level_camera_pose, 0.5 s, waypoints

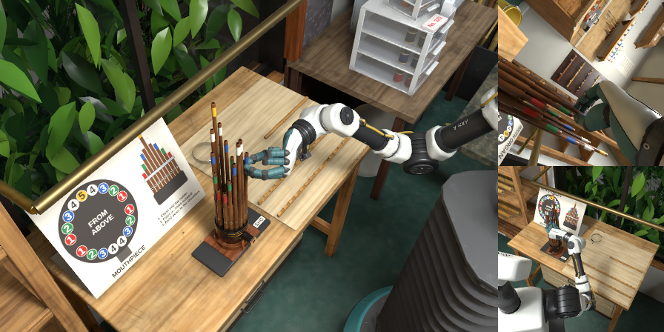R -1 816 694, -98 -3 -21, 21 -3 -98, 4, tips 14 37 124, 23 56 125, 6 56 125, -10 43 56, -22 42 51. Base. Camera 1136, 0 76 65, 100 0 0
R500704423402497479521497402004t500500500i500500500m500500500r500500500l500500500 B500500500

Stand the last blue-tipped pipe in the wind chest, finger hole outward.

R500704423402497479521498402009t500497500i500503500m500503500
